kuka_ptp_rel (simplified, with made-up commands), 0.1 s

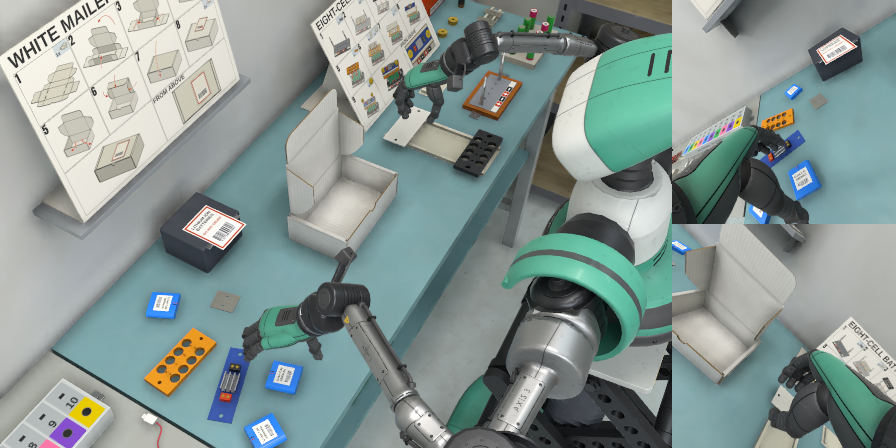R joints 65 67 -47 126 62 -82 44, 477 -217 1014, -1 0 -100, 99 13 -1, 37, tips 15 21 124, 21 72 125, 4 73 125, -13 73 121, -27 75 109. L joints 73 94 -72 129 57 -63 61, 441 359 943, 0 -1 -100, -96 -28 1, 93, tips 15 7 124, 21 -101 125, 4 -100 126, -12 -101 121, -28 -100 104. Torso joints 246. Base. Camera 10 925 2062, 33 -57 -75, -87 -50 -1

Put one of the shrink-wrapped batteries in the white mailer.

R: PTP_REL {A1 0.02, A2 -0.04, A3 -0.01, A4 0.02, A5 -0.02, A6 -0.05, A7 0.03}
R: GRIP(37.2)
L: PTP_REL {A1 -1.17, A2 -0.29, A3 -0.93, A4 -0.42, A5 -1.75, A6 1.41, A7 0.91}
L: GRIP(87.5)
L: SET_thumb({thumb_x 0.0, thumb_y -4.9, thumb_z 0.0})
L: SET_index({index_x 0.0, index_y 6.0, index_z 0.0})
L: SET_middle({middle_x 0.0, middle_y 4.2, middle_z 0.0})
L: SET_ring({ring_x 0.0, ring_y 5.2, ring_z 0.0})
L: SET_little({little_x -0.1, little_y 6.0, little_z 3.0})
